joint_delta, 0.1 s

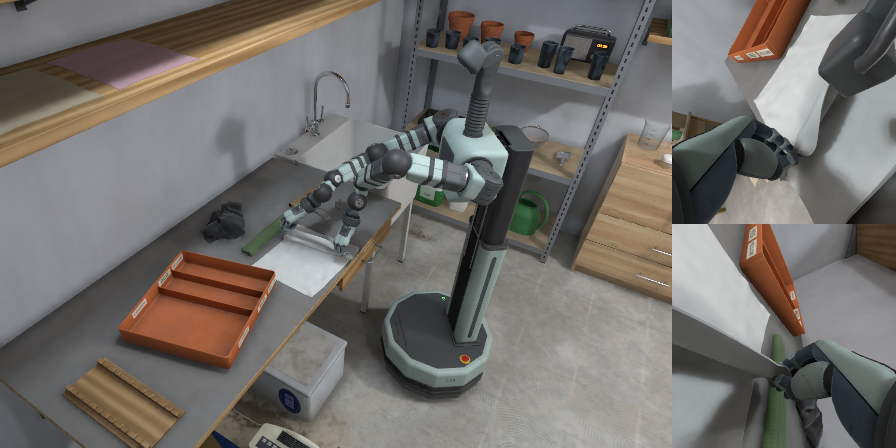R joints 65 1 111 46 19 37 -127, 707 23 902, 36 -14 -92, 82 51 24, 0, tips 14 41 102, 19 46 105, 3 40 106, -11 38 102. L joints 110 1 40 94 63 1 50, 506 136 889, -10 -10 -99, -61 -78 14, 0, tips 13 -36 103, 17 -49 106, 2 -47 105, -10 -44 103. Torso joints 785. Base. Camera 669 1416 2039, -8 -78 -62, -100 8 3

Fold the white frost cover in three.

R509454488421481491494500t504527482i497481491m502487492r500500500 L486508497481494488502500t505469481i500522490m502509496r500502499 B500500500
